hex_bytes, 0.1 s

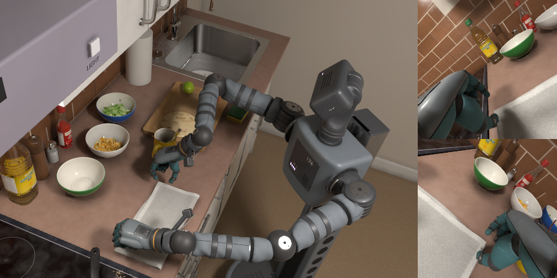R -19 1062 942, -1 100 -8, -98 0 19, 22, tips 15 21 124, 15 73 125, 6 44 74, -10 41 66, -21 39 59. L -114 1059 693, -42 89 16, 83 45 -31, 23, tips 15 -18 123, 15 -70 125, 6 -43 73, -10 -41 65, -21 -39 60. Camera 1116, 8 68 73, 99 -12 0

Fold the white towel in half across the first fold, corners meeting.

8507E87B17F47C273BC618008008008008008008008008008008008008008008007FA8657247A97F7808D0E800800800800800800800800800800800800800800800
